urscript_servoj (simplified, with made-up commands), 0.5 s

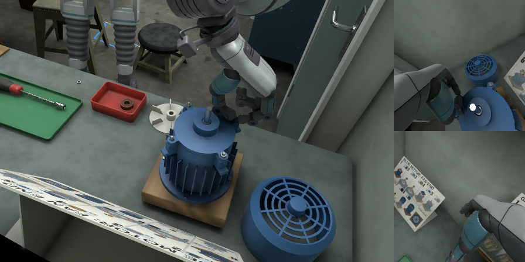R joints 84 37 -62 115 47 -97 64, 682 -70 364, 0 0 -100, 100 0 0, 119, tips 21 -14 152, 30 130 154, 6 130 155. L joints 67 58 -60 104 43 -110 118, 652 440 178, -1 -7 -100, -11 -99 7, 0, tips 25 -47 133, 27 -71 136, 9 -54 87. Torso joints 539. Base. Camera 1102 328 621, -68 6 -73, -3 99 12
right: servoj([1.4612, 0.6506, -1.0742, 2.0158, 0.8162, -1.6913, 1.1170])
right: rq_move(0)
right: set_thumb([0.021, -0.014, 0.152])
right: set_index([0.030, 0.130, 0.154])
right: set_middle([0.006, 0.130, 0.155])
left: servoj([1.1692, 1.0163, -1.0459, 1.8125, 0.7540, -1.9218, 2.0611])
left: rq_move(255)
left: set_thumb([0.025, -0.047, 0.133])
left: set_index([0.027, -0.071, 0.136])
left: set_middle([0.009, -0.054, 0.087])
set_torso([0.539])
set_base([0.000, 0.000, 0.0000])

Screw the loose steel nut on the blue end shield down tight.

right: servoj([1.4619, 0.6495, -1.0744, 2.0160, 0.8159, -1.6924, 1.1175])
left: servoj([1.1501, 1.1160, -1.0763, 1.9073, 0.6875, -1.6727, 1.7406])
left: set_thumb([0.025, -0.054, 0.129])
left: set_index([0.029, -0.063, 0.131])
left: set_middle([0.009, -0.054, 0.080])
set_base([0.000, 0.000, -0.0003])
